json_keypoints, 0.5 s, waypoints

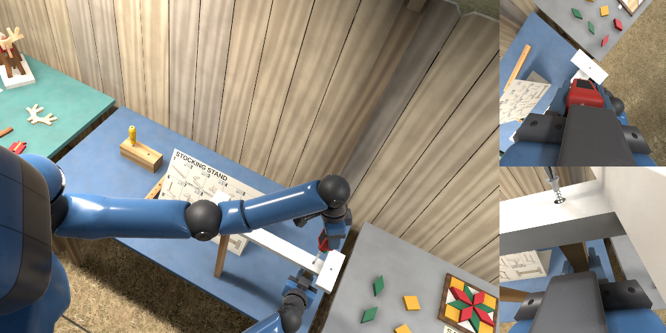R 769 8 318, 69 59 -42, 65 -76 0, 23. L 766 -2 592, 27 -10 -96, -35 -94 0, 46. Base. Camera 208 -369 1544, 35 53 -77, 91 -38 15
{"right": {"points": [686.9, -62.4, 368.8, 755.4, 24.7, 318.2, 783.4, -7.9, 318.2]}, "left": {"points": [733.9, 9.1, 707.4, 754.9, -33.5, 592.3, 777.7, 28.6, 592.6]}, "base": [0.0, 0.0, 0.000]}

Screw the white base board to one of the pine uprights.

{"right": {"points": [686.2, -62.4, 369.2, 762.4, 16.0, 318.7, 775.4, 0.9, 318.7]}, "left": {"points": [732.8, 9.4, 700.5, 755.7, -28.6, 585.4, 775.1, 24.2, 585.6]}, "base": [0.0, 0.1, 0.000]}
